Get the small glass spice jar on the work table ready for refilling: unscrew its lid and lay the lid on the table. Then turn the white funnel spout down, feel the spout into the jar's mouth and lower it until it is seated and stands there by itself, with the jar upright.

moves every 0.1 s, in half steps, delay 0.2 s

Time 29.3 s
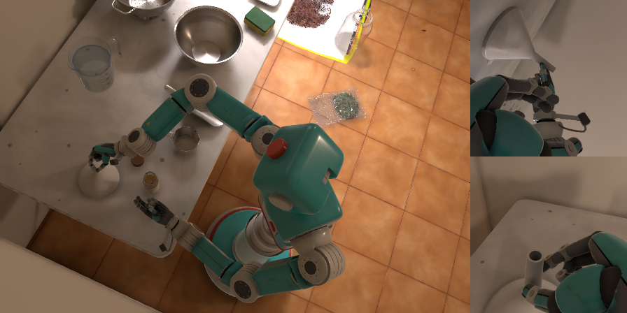C568 R443782343458571443419500559006t510519582i511542583m504529548r493527543l486526539e513741383 L477773317452418531569443455032t510490582i516448583m504448583r494473544l486474539e549777269

Rm500500498
Rm500500498r500500498l500500498
R502492499m500500498
R502486499 L502496499
R505472497m500500498r500500498l500501499
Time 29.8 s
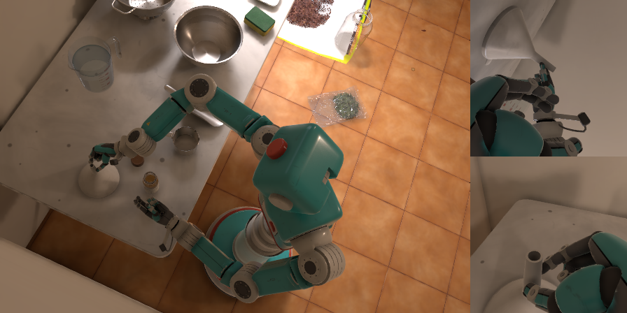C568 R443782343458571443419500559005t510520582i510540582m504529545r493527540l486526536e513741383 L477773317452418531569443455032t510490582i516448583m504448583r494473544l486474539e549777269

R509454495 L501496497500498500500
R517438489 L501496497
R526430480500498500500t502514495m500500498r500501499l500501499 L502494499
R533424472500496500500 L502494499
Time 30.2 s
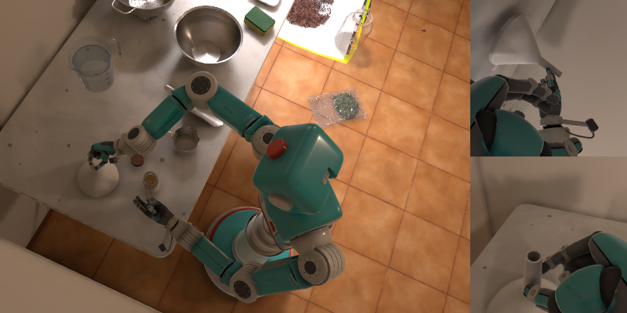C568 R443776343458571443419500559005t510520582i510540582m504529543r493527538l486526535e514739384 L477773317452418531569442456032t510490582i516448583m504448583r494473544l486474539e549777269

R540422464500494500500e503476505 L501496497
R544422459500494500500e497474499 L501496497
R546422459500494500500e496478497
R545428461500494500500e494482492 L502496499
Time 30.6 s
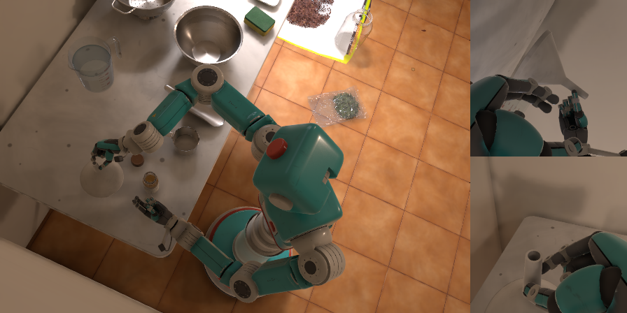C568 R449760338460571442418500557005t510520582i510541582m504529541r493527537l485527534e516735386 L476773317452418531569443456032t510490582i516448583m504448583r494473544l486474539e549777269

R541436466e492482488 L499496498500498500500
R531450473500498500500e492480488
R520466483500498500500e494486492 L502496499
R513480491
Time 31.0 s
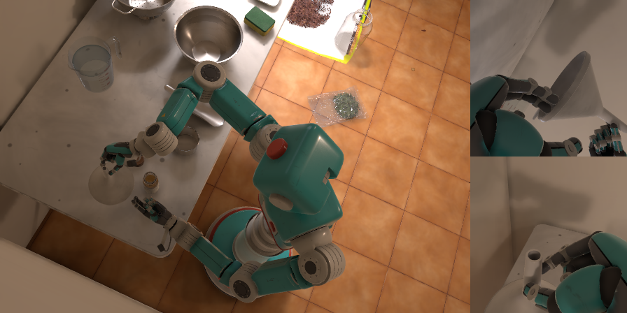C568 R458745329462571441416500554005t510520582i510541582m504529541r493527537l485527534e515730385 L476772316451418531569443456032t510490582i516448583m504448583r494473544l486474539e549777270

R507492496500498500500
hold
hold
L504496498
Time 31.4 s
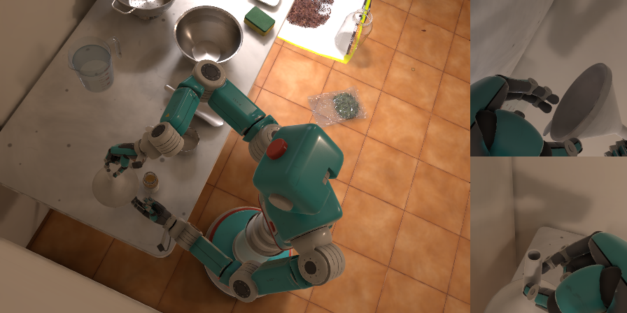C568 R461741327463571441415500553005t510520582i510541582m504529541r493527537l485527534e514728384 L476772316451418531569442456032t510490582i516448583m504448583r494473544l486474539e548777270

L502492499
L498488501
L494478505
L490472507503500501500e481484503
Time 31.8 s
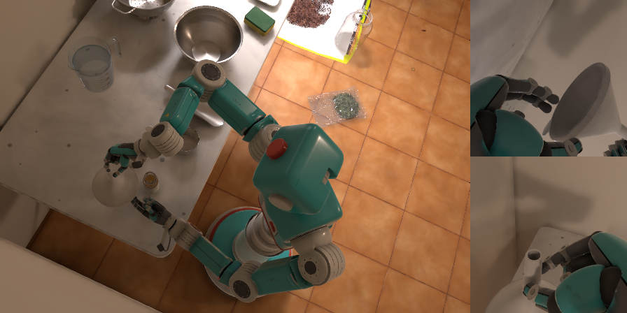C568 R461741327463571441415500553005t510520582i510541582m504529541r493527537l485527534e514728384 L476771316451418531569442456032t510490582i516448583m504448583r494473544l486474539e548777270

L488468508e476480501
R504498498 L488468508e479480502
L492472506e484484504
L496480504e486486503
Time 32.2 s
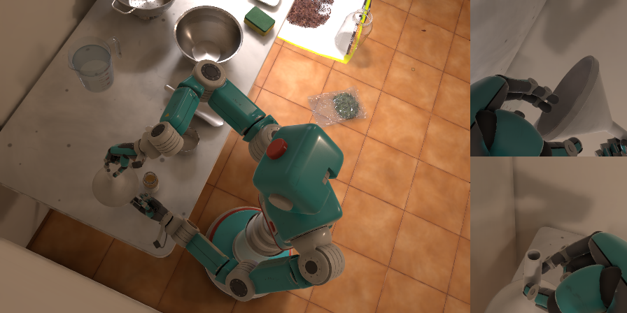C568 R461741327463571441415500553005t510520582i510541582m504529541r493527537l485527534e514728384 L473766318451418530569443456032t510490582i516448583m504448583r494473544l486474539e545774270

L498488501e487488502
L500492500e491490500
hold
hold
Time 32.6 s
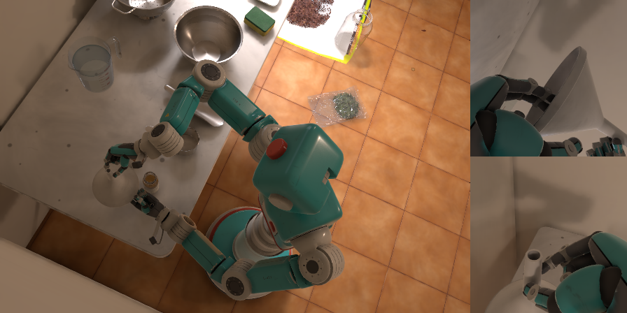C568 R461741327463571441415500553005t510520582i510541582m504529541r493527537l485527534e514728384 L471762319451418530569443456032t510490582i516448583m504448583r494473544l486474539e543772270

hold
hold
Lt500495500i500506500m500505500
hold
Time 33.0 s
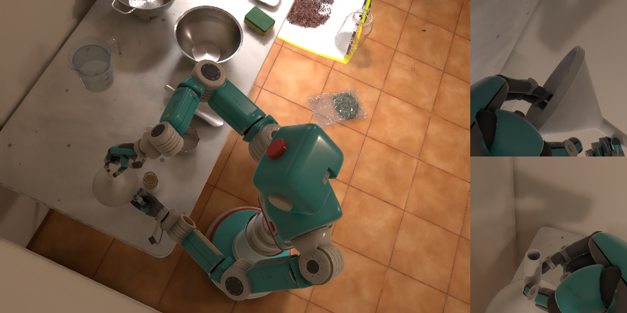C568 R461741327463571441415500553005t510520582i510541582m504529541r493527537l485527534e514728384 L471762319451418530569443456032t510490582i516448583m504448583r494473544l486474539e543771270

Li500506500m500505500
Lt500496500i500506500m500505500
Lt500496500i500506500m500505500
Lt500496500i500506500m500505500
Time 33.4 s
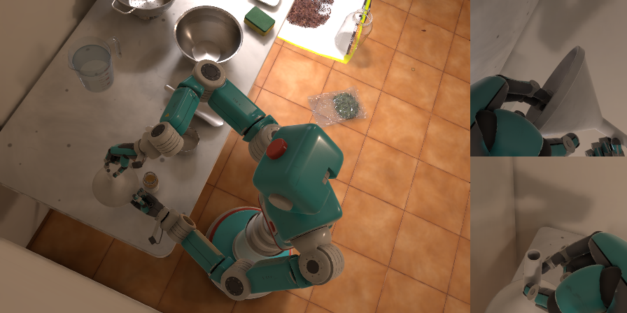C568 R461741327463571441415500553005t510520582i510541582m504529541r493527537l485527534e514728384 L471762319451418530569443456023t510486582i516454583m504453583r494473544l486474539e543771270

Lt500495500i500506500m500505500
Li500506500m500505500
Lt500495500i500507500m500505500
Lt500495500m500505500
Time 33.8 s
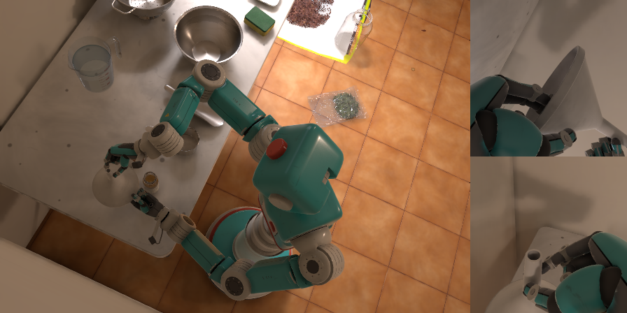C568 R461741327463571441415500553005t510520582i510541582m504529541r493527537l485527534e514728384 L471762319451418530569443456012t510481582i516461583m504459583r494473544l486474539e543771270

Lt499495500i500504499m500505500
Lt500497499m500502499
Rm500501500r500501499 Lt501491497i499504499m500502498r500500499
Lt502485493i497507497m500505496r500500498l501500499
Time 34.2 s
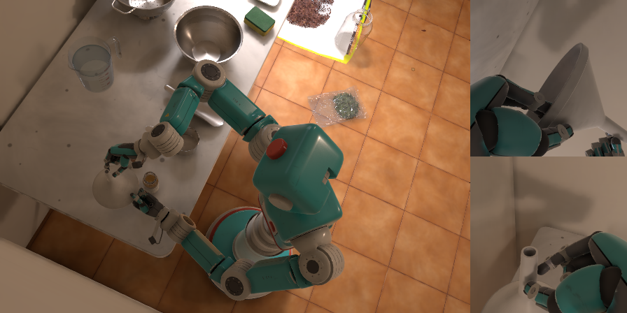C568 R461741327463571441415500553000t511527580i511534580m504529541r493527537l485527534e514728384 L471762319451418530569443456002t510478583i516467583m504465583r494473544l486474539e543771270

Rt499497503i499503503m500499508r500499506l501498506 Lt503481492i497509496m500507496l501500498
Rt499498503 Lt502483492r500500498
Rt499500502i499501502 Li497510495r500500498
R504496500t500491500i500506500l500500501 Lt502486494i495508497l500500498
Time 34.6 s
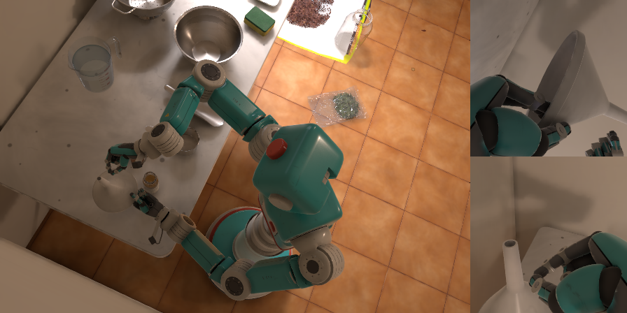C568 R461741327463571441415500553000t511527580i511534581m505529543r493528538l486527535e514728384 L471762319451418530569443456000t510475582i516467583m505465582r494473542l486474538e543771270

R507490505t500480500i499519500r500500501 Lt503488495i496507497m498506497r500500498
R512480514t500481500 Lt504489496i499508497
R521466528 Lt504489496m498503499r500500498l500499499
R531456538500498500500 Lt503489496i500508497m499502499
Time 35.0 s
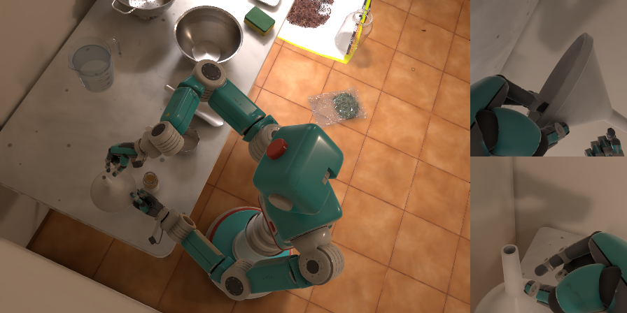C568 R461740328463571441415500553007t510518582i510542583m504528549r493527543l486525539e515728384 L471762319451418530569443456000t509475581i512467583m505466582r494474540l486474536e543771270

R539460545502492499500 L504496500498500501500t503489496i499506497r500500498l500499499
R543474550506486499500 L505496502494498505500r500499499
R550502551509474500500 L505496506480496514500t503489496i499505498e485482497
R557528550511464499500 L506496512463496523500t503489496l500499499e479476495
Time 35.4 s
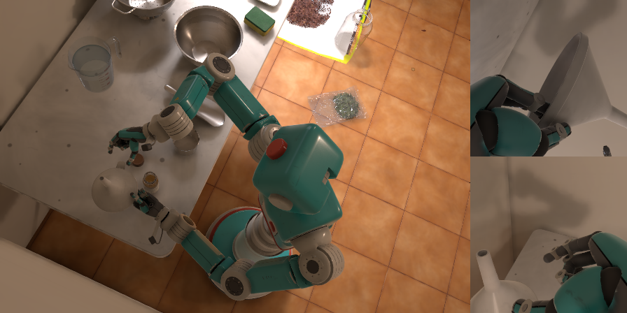C568 R467732336465572440414500551026t510506582i510555583m504528549r493527544l486525539e521728390 L471762320452418530569443456000t510476582i515468583m504466582r494474538l486473535e543771270

R560550548514454497500 L506494517446492534500i499504499m500502499
R561564545516450496500 L508492521437490543500
R560570543516448496500 L510496524434492547500
R560568543516446496500e570530509 L509498522434492547500
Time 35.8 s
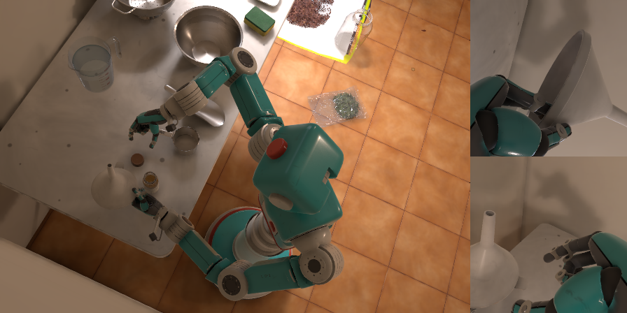C568 R478738346481577439404498527026t510506582i510555583m504528549r493527544l486525539e536733399 L471762323464421550580447473000t510476582i516468582m504466582r494473538l486472534e540768270

R561568545519446497500e563530504 L506500521434492547500
R559566542517448498500e551526499 L506502521435492549500
R555560537515454499500 L507506519435492549500i498507497r499499499
R547550530513462498500 L506508517435494549500
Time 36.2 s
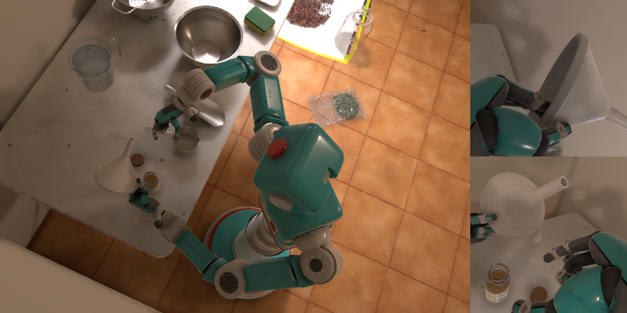C568 R492753356505584446401499489026t510506582i510555583m504528549r493527544l486525539e553740401 L473762329484445582596472500000t510476582i516467583m504466582r494473538l486472534e537765270

R533534521511472499500 L505508513436496550500
R520520512506482499500 L504506512434496551500i497505498
R510508506 L503504510434496551500t503490496
L502496508433496550500
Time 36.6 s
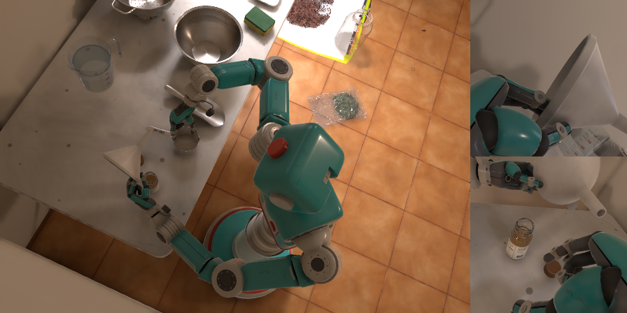C568 R502764363520588457408502462026t510506582i510555583m504528549r493527544l486525539e561743400 L474765333493486599599512509000t510476582i518468583m504465582r493472537l486472533e535762270

L501484506435492544500
L504470507442488536500t503491497i497507497
L512456510450484525500
L520448512459482516500e500500500
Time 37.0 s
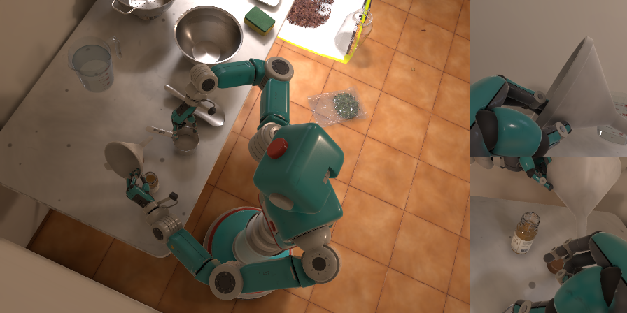C568 R503765364522588459409503459026t510506582i510555583m504528549r493527544l486525539e561743400 L473766335486532594587549497000t511475581i517467583m504465582r493472537l486472533e534758268

L525450510462476513500e494488501
L532452506457472513500e486468498
L540456500451472514500e477440494
L548462493443472516500e472410494
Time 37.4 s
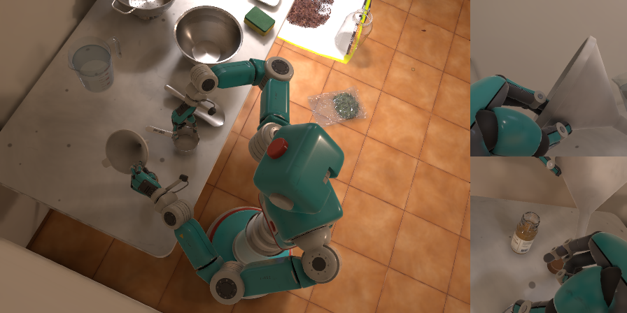C568 R503765364522588459409503459026t510506582i510555583m504528549r493527544l486525539e561743400 L475757337467557575580559490000t511476582i517468583m504465582r493472537l486472533e533757267

L554470484435472517500e477396503
L553478476436474515500e487410513
R504500498 L542484476449480510500
L528490484467488506500
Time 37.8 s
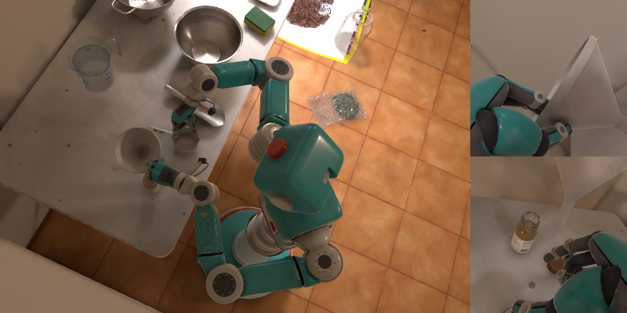C568 R502765364522588459409503459026t510506582i510555583m504528549r493527544l486525539e561744400 L484749335447576537575563480000t511476582i517468583m504465582r493472537l486472533e529740266

L513496491483494502500
hold
L504498498
hold
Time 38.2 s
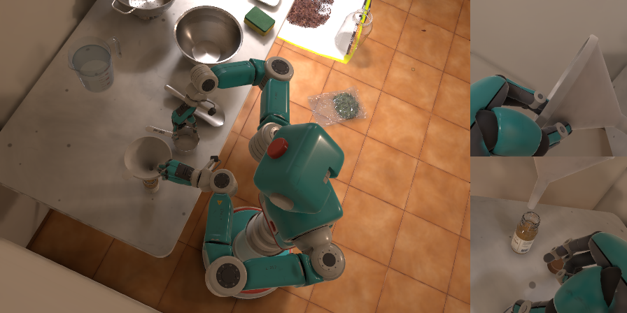C568 R503766364522588459409503459026t510506582i510555583m504528549r493527544l486525539e561743400 L490747331440579510574560471000t511476582i517468583m504465582r493472537l486472533e528732268

L504500498501500502500
L504504498504500503500
L504508498504500504500t503489496m499502499
L503510496504500504500
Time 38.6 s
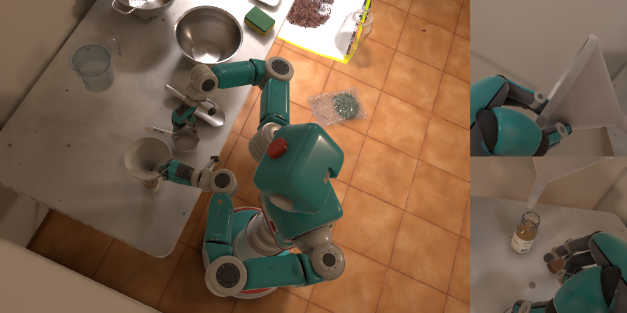C568 R503766364522588459409503459026t510506582i510555583m504528549r493527544l486525539e561743400 L490747331439579510574561471000t511476582i517468583m504465582r493472537l486472533e528732268

L503512496504500504500
L504512498504500504500
L504510498504500504500
L504510498504500504500
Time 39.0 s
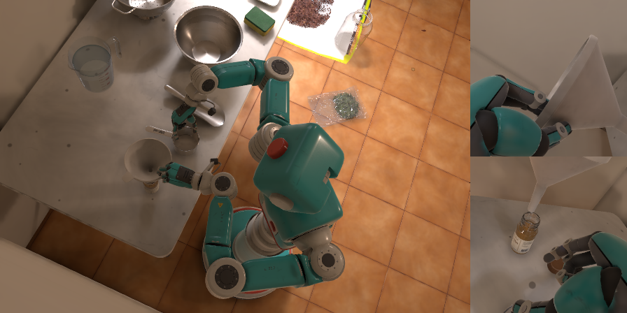C568 R503766364522588459409503459026t510506582i510555583m504528549r493527544l486525539e561743400 L490750331437577513572564473000t511476582i517468583m504465582r493472537l486472533e528734267

L504510498504500504500
L504510498504500503500e502522499
L504510498e502522499
L501510497501500502500e502516499
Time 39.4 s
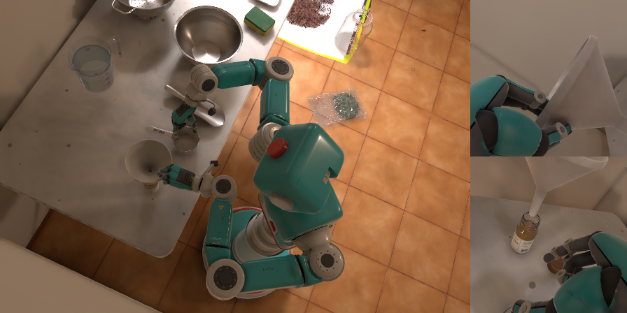C568 R503765364522588459409503459026t510506582i510555583m504528549r493527544l486525539e561743400 L490752331435574515570567475000t511476582i517468583m504465582r493472537l486472533e528737267

L501510497502500504500e502514499
L504510498e502514499
L504510498e502514504
L504510498
